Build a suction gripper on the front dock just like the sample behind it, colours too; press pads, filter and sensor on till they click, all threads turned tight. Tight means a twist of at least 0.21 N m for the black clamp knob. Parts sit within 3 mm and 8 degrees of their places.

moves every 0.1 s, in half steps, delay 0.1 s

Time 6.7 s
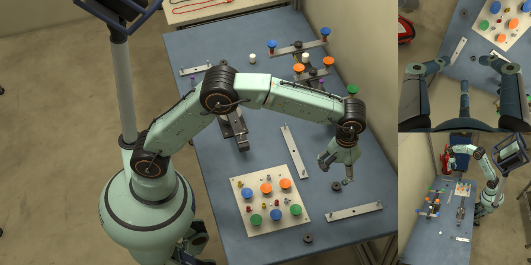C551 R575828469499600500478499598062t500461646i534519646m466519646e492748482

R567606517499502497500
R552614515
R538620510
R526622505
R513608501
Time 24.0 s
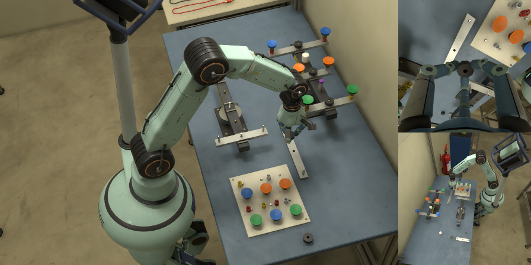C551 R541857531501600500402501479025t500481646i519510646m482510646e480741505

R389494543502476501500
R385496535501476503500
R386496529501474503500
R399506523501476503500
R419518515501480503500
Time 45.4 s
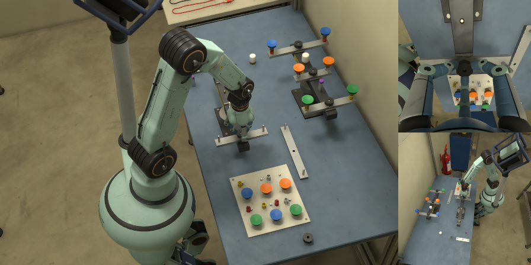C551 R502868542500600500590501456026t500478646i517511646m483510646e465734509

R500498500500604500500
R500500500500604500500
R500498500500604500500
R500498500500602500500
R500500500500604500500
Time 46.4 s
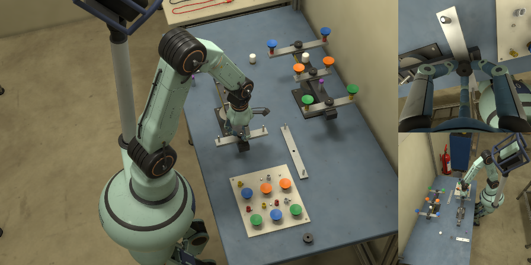C551 R501868542500600501443500418025t500478646i517511646m483510646e465734509

Rt500513494i484489490m517492491
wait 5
Rt500507497i491494496m509495496
R503498499500496500500t500499500i499500500m501500500
R503498499500490500500t500498500i502501500m498501500
R502498501500478500500t500496500i504502500m497502500
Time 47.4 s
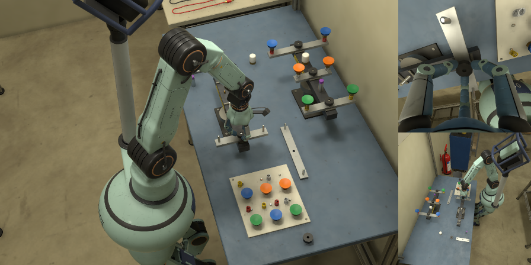C551 R502867542500600500444500417029t500477646i518512646m481511646e465734509

R500498500500442500500
R500500500500408500500t500499500
R500500500500396500500
R500500500500392500500i501500500m498501500
R500500500500392500500t500499500i502500500
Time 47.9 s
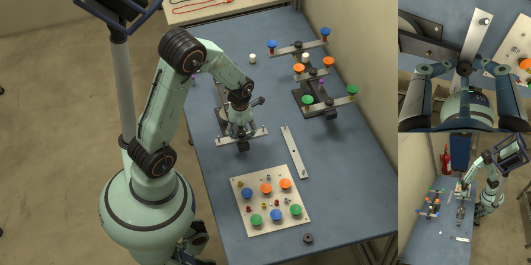C551 R502867542499600500511500401035t500474646i522514646m479513646e465734509

R500500500500392500500m498501500
R500500500500392500500m498501500
R500500500502390501500t500499500
R500500500502390501500
R500500500501390498500
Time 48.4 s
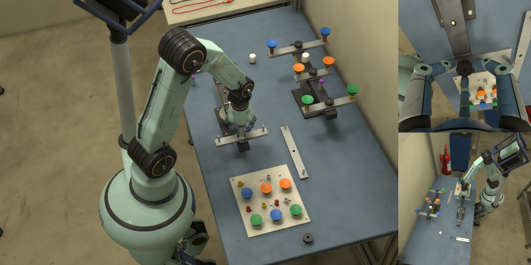C551 R502867542499600500591501458039t500473646i524514646m476514646e465734509

R500500500501390498500
R500500500500392500500t500499500
R500500500500390500500
R500500500500392500500
R500500500500390500500
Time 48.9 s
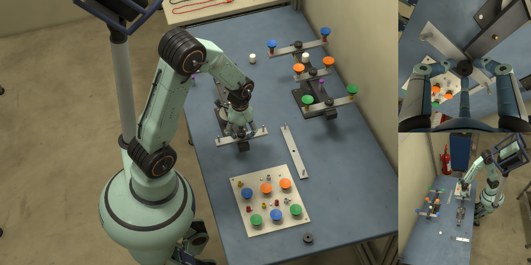C551 R502867542500600501582500557040t500472646i524514646m476514646e465734508

R500500500500392500500
R500500500500392500500
R500500500501392498500
R500500500501392498500
R500500500498392499500
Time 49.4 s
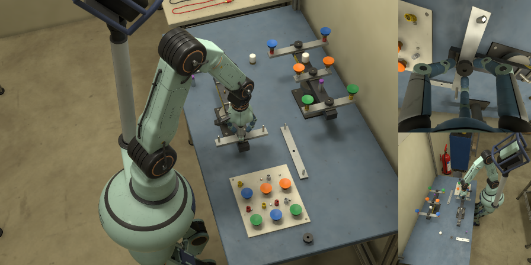C551 R502867542499600501494499600040t500472646i524514646m476514646e465734508

R500500500498390499500
R500500500500390500500
R500500500500390500500
R500500500501392498500
R500500500501390498500
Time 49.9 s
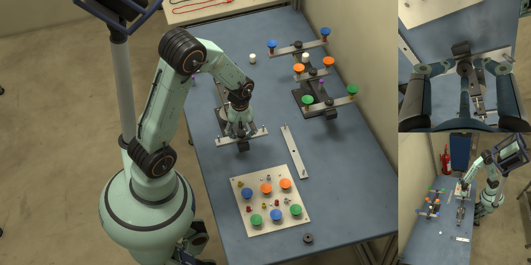C551 R502867542499600500411499546040t500472646i524514646m476514646e465734509

R500500500500392500500
R500500500500392500500
R500500500500398500500
R500500500500438500500
R500500500500478500500
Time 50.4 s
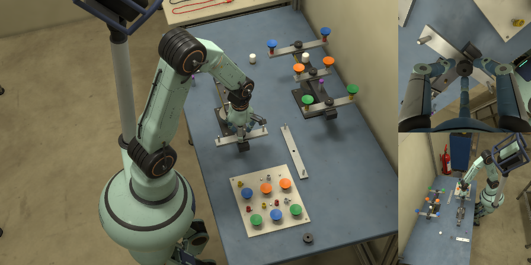C551 R502867542499600500411500454040t500472646i524514646m476514646e465734509

hold
hold
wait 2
R500502500
hold
hold
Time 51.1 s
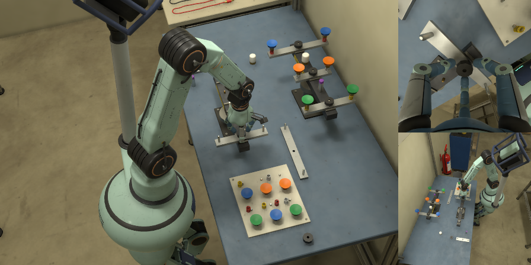C551 R502868542499600500413500450040t500472646i524514646m476514646e465734509

hold
Rt500503500i496498500m504498500
hold
Rm504497500
Rt500503501i496498500m504497500
Rt500503501i496498500m504497500
Rt500504500i501500500m499500500
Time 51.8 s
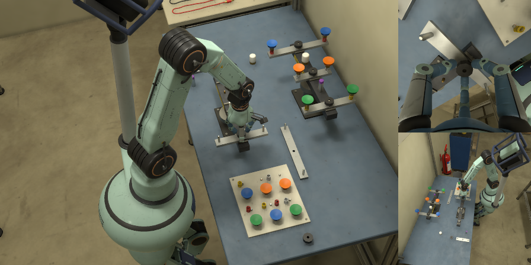C551 R502868542499600500413500450032t500475646i520512646m480512647e465734509

Rt500505500i501500500m499500500
Rt500504499i494497498m506497498
Rt500511495i483491492m517490492
Rt500518490i475485485m526485485
R500500500500524500500t500521489i473485483m527485483
R500500500500564500500
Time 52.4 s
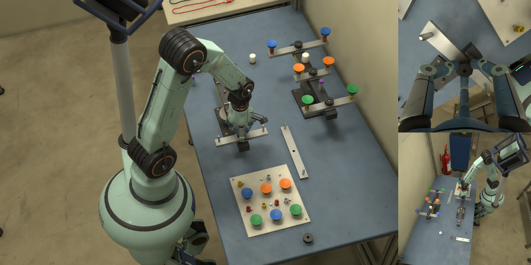C551 R502868542499600500412500452026t500479646i519510646m481510646e465734509

R500500500500594500500t500519490
R500498500500602500500
R500498500500604500500
R500500500500602500500
R500500500500604500500
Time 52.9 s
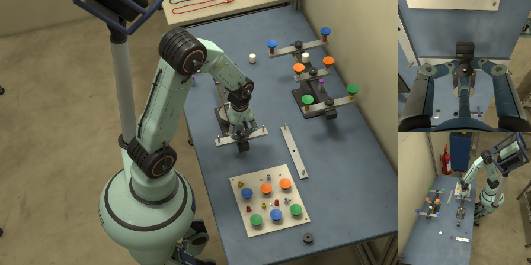C551 R502868542500600501407499537026t500480646i519510646m482510646e465734509

R500498500499604502500
R500498500499602502500
R500500500500602500500
R500500500500604500500
R500498500500604500500
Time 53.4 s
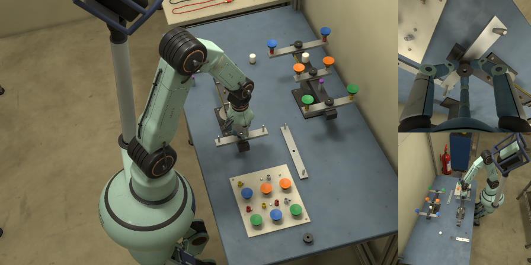C551 R502868542500600501479499598025t500480646i519509646m482510646e465734509

R500498500500602500500
R500500500500604500500
R500498500500604500500
R502498501499602502500
R502500501501604503500i472487483m525484483
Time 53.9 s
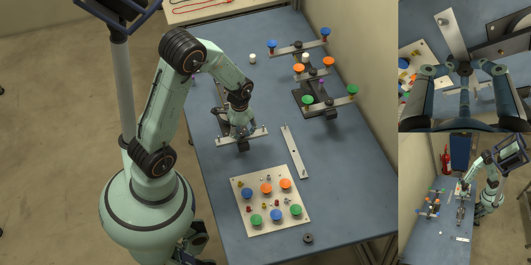C551 R502868542500600500568500573026t500480646i519509646m482510646e465734509

R500498500500604500500
R500498500500604500500
R500500500500602500500
R500498500500606500500
R500498500500604500500
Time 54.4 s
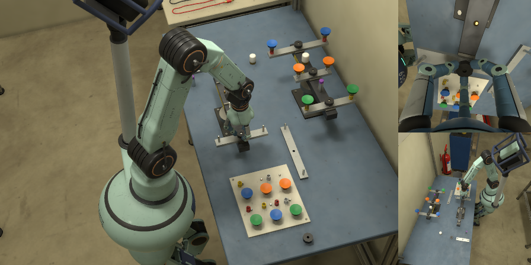C551 R502868542500600500599500484025t500479646i518510646m481509646e465734509

R500500500500602500500
R500498500500602500500
R500498500500602500500
R500500500500602500500
R500498500500602500500i473487484m526486484
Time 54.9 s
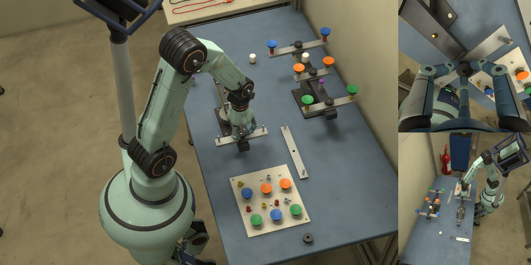C551 R502868542500600500543500409025t500480646i518510646m481509646e465734509

R500498500500604500500
R500500500500604500500
R500500500500602500500
R500498500500582500500
R500498500500538500500
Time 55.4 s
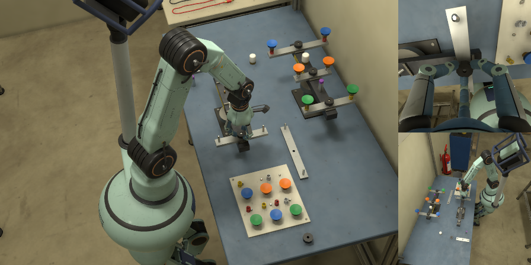C551 R502868542500600500451500413025t500480646i518510646m481510646e465735509

R500500500500510500500
hold
R500498500
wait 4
Rt500510496i485493493m514492493
R498498499500496500500t500499500i499500500m501500500
R498498499500490500500t500498500i502501500m498501500
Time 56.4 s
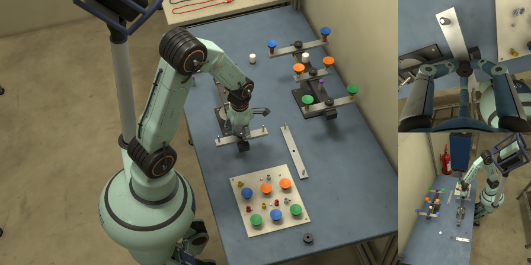C551 R502868542500600500442500418026t500479646i519510646m481510646e465735509

R500498500500478500500t500496500i503502500m497502500
R500498500500442500500t500497500i503502500m497502500
R500500500500408500500m498502500
R500500500500392500500i502501500m498502500
R500500500502390501500t500499500i502501500
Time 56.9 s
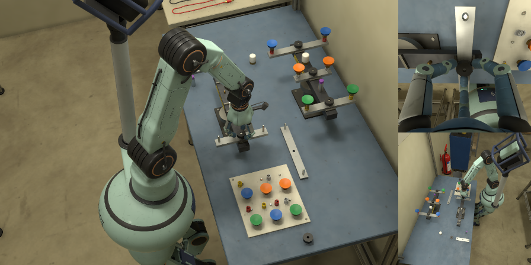C551 R502868542500600500481500402035t500474646i522512647m477512647e465734509

R500500500502390501500t500498500
R500500500501390498500i501501500m499501500
R500500500501388498500
R500500500500388500500
R500500500500390500500
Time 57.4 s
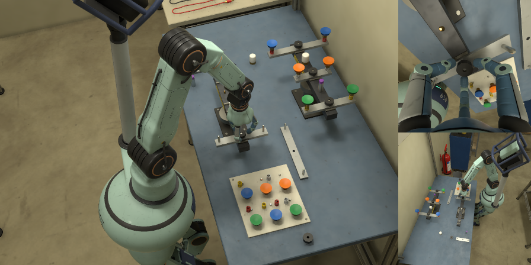C551 R502868542500600501575501434039t500472646i524513647m476513647e465734509

R500500500500388500500
R500500500500390500500
R500500500500390500500
R500500500500390500500
R500500500500390500500
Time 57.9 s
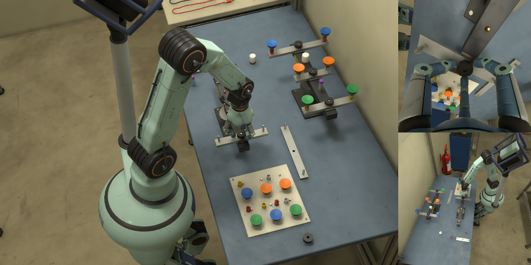C551 R501868542499600501595500531039t500472646i524514647m476514647e465734509

R500500500501390498500
R500500500501396498500
R500500500500434500500
hold
hold
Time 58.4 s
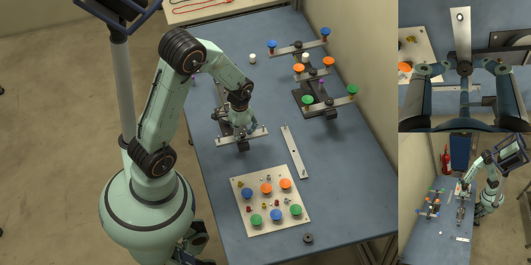C551 R501868542500600501535499594039t500472646i524514647m476514647e465734509

hold
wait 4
R500502500t500504500i496498500m505498500
hold
R500500500t500504500i496498500
Rt500504500i495498500m504497500
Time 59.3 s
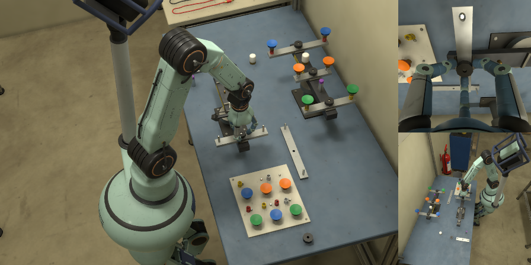C551 R502868542499600501534499594034t500475646i522512647m479512647e465734509

Rt500504500i496498500m504497500
Rt500499500i499500500m501499500
Rt500507497i490494495m511494495
Rt500516492i480488488m521488488
Rt500522489i474485483m527484482
Rt500520490m526485483
R500498500500520500500
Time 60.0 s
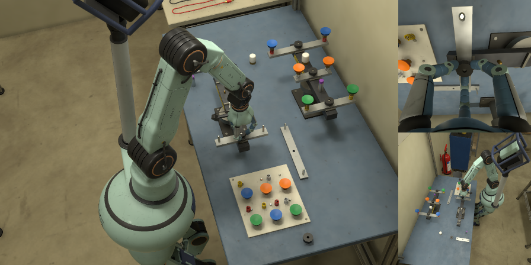C551 R502868542499600501534500594026t500479646i518510646m482511646e465734509

R500498500500558500500
R500498500500586500500
R500498500500594500500t500517492i477488487m522485486
R500498500500594500500t500519491i475487485m524483484
R498498499500596500500t500519490i475487484
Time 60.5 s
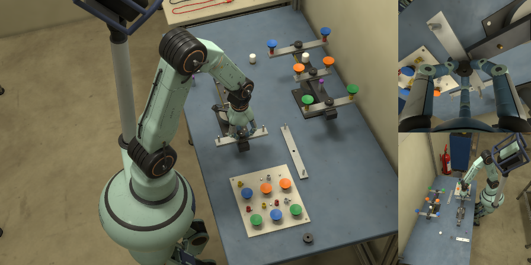C551 R502868542500600501578500562026t500479646i518510646m482512646e465734509

R498498499500596500500
R500498500500594500500
R500498500500596500500
R498498499500596500500
R498498499502584501500
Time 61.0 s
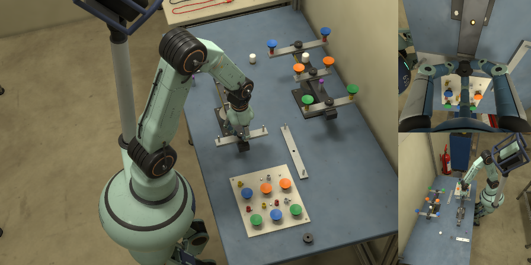C551 R502868542500600500597500478026t500479645i518510646m482511646e465734509

R498498499502562501500
R498498499500546500500
R500498500500544500500
R500498500499542502500
R498498499500542500500t500517492i477489487m521484486
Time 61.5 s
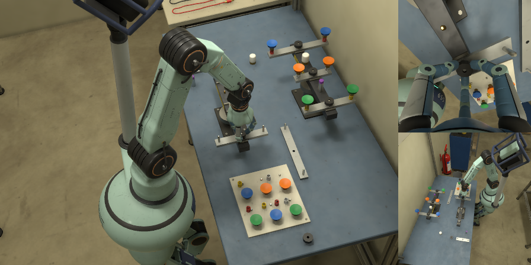C551 R502868542500600501568501427026t500479645i518510646m482511646e465734509

R498498499500544500500t500513495i482492491m516486490
R498498499500542500500
R500498500500542500500t500515493i479491489m519485488
R500500500500542500500t500518491i476489487m521484486
R500500500500542500500t500520490i474488485m524483484
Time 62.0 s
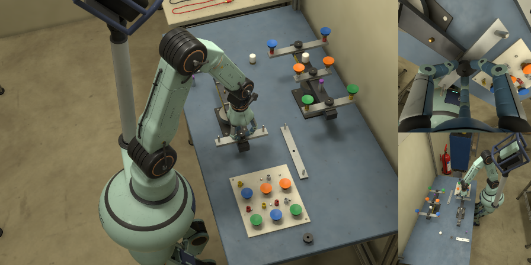C551 R502868542500600501534501406026t500478646i518510646m482511646e465734509

R500498500500544500500
R498498499500544500500m523482484
R500498500500544500500i474490485
R500498500500536500500
R500498500500524500500i472491484m521480484
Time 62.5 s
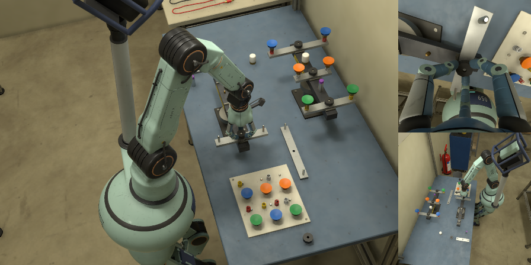C551 R501868542500600501494501400026t500479646i519508646m484512646e465734509

R500498500500518500500
R500498500500516500500
R500500500500496500500i471493484m520478484
hold
hold
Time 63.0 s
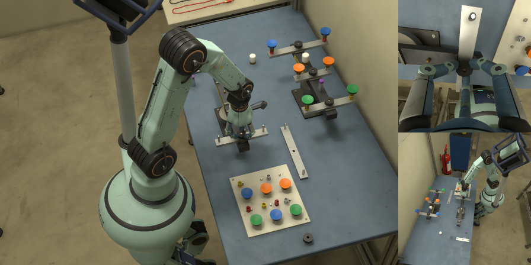C551 R501868542500600501483501401026t500479646i519508646m484512646e465734509

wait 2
Rt500514494i480493490m516485490
Rt500504499i494499498m504495498
Rt500499500i501501500m499501500
Rt500497500i502502500m497501500
Rt500495500i504503500m494502500
Rt500482500i514511500m483507500
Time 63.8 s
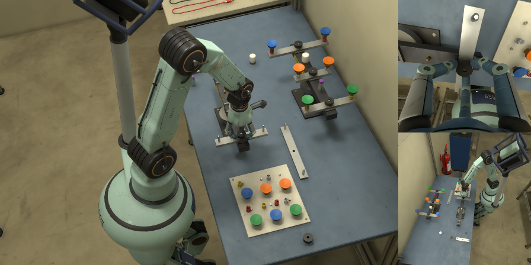C551 R501868542500600501484501401031t500476646i521509646m481514646e465734509

Rt500485500
Rt500490500i509507500m490505500
Rt500498500i503503500m497501500
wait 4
R500498500
R500496500
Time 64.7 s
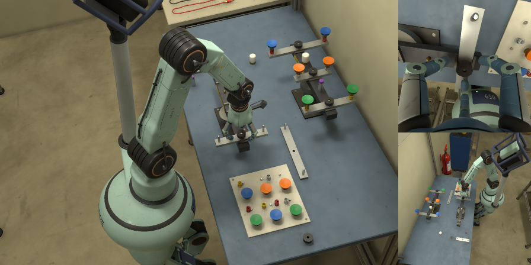C551 R501868542500600501484501401062t500461647i533519646m467520647e465734509

R500484500
R500472500
R500460500
R500456500
R500464500
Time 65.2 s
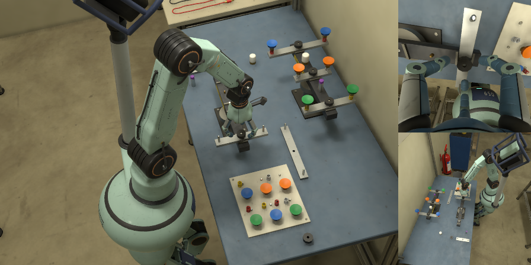C551 R501862542500600501484501401062t500461647i533519646m467520647e461732506

R500478500
R500490500
hold
R500500500
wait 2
B500503500
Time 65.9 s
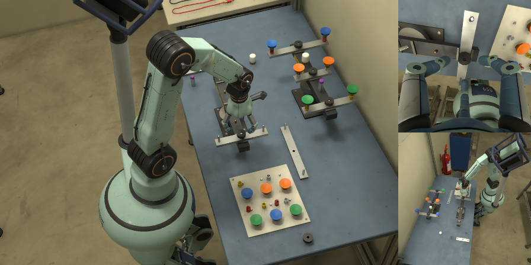C551 R501857542500600501484501401062t500461647i533519646m467520647e458731503

B499507500
B498512500
B497516500
B496521500
B496524500
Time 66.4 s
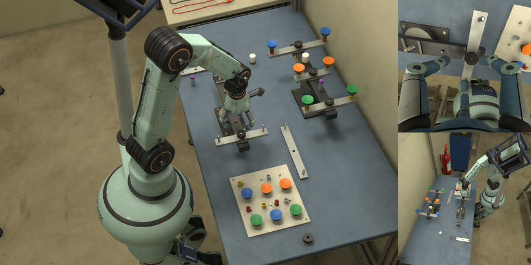C551 R499857547500600501484501401062t500461647i533519646m467520647e456731507

B495528500
B495531500
B494533500
B494535500
B494537500
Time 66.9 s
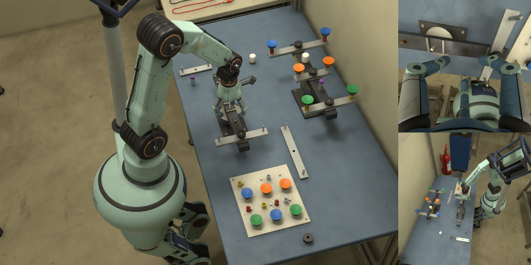C551 R493857563500600501484501401062t500461647i533519646m467520647e450731522

B494537500
B494538500
B494537500
B494535500
B494534500
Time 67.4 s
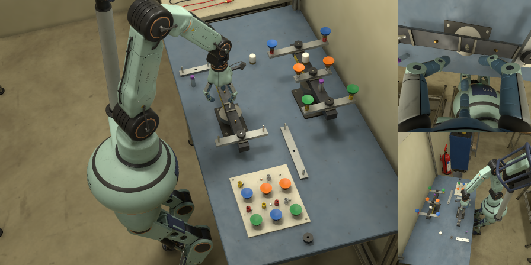C551 R485857582500600501484501401062t500461647i533519646m467520647e442731541

B494532500
B495530500
B496527500
B496523500
B496519500
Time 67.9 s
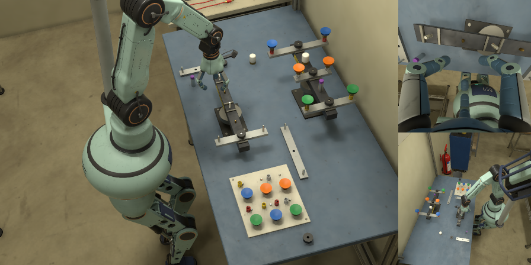C551 R479857597500600501484501401062t500461647i533519646m467520647e436731557

B497515500
B499510500
B499505500
hold
hold
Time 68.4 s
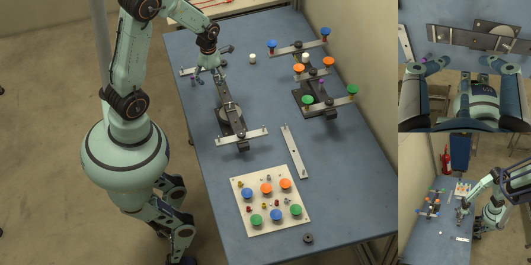C551 R476857603500600501484501401062t500461647i533519646m467520647e433731563

hold
hold
R510500480500506500500
R521500456500514500500
R536500433500524500500
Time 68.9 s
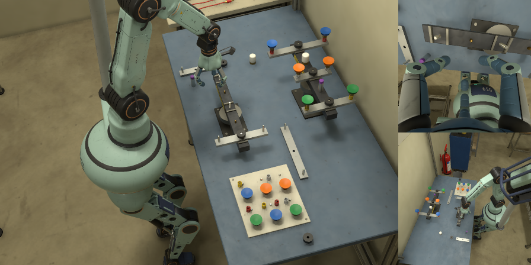C551 R478857600500600501481501402062t500461647i533519646m467520647e433731563

R549500415500532500500
R563500402500536500500
R570500398497538501500
R579500399497540501500
R588502400498542499500
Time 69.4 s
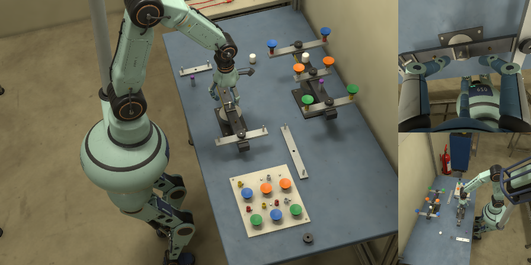C551 R493857576499600502451501413062t500461647i533519646m467520647e436731558

R594502406498542499500
R597500412497540501500
R602500418496540500500
R608502424497542498500
R610504433498542499500
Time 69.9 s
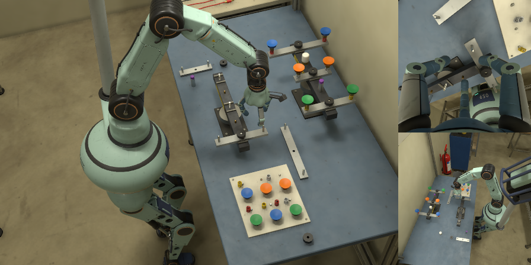C551 R520857552499600501422500438062t500461647i533519646m467520647e452738552

R614510437498542499500
R606536449498540499500
R591564461498540499500
R560580477498536499500
R525580490499528497500
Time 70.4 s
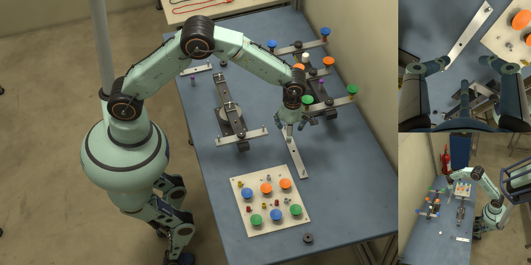C551 R547866538498600501404499471062t500461647i533519646m467520647e474755545

R507558500499516497500
R502534501
hold
R499504502
hold
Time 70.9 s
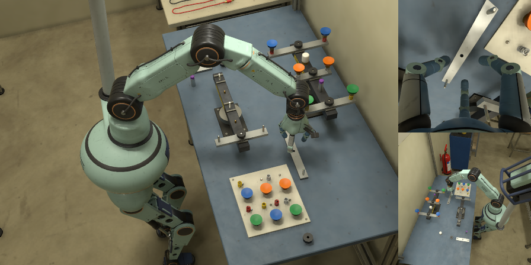C551 R549877537499600501402499481062t500461647i533519646m467520647e481763544

hold
hold
R502512501
R501524503498500499500
R500534504
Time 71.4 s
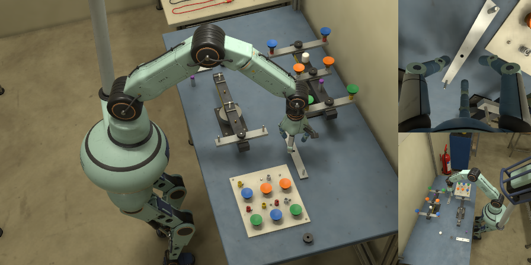C551 R549879538499600501402500481062t500461647i533519646m467520647e481763544

R498540506
R498544503
R500544500
R500536500
R500526500
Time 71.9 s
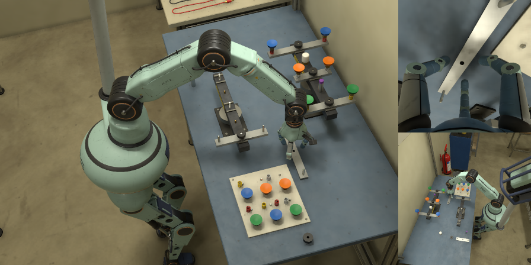C551 R548890538499600500402500481062t500461647i533519646m467520647e485769545

R500516500
R500510500
R500506500
hold
hold
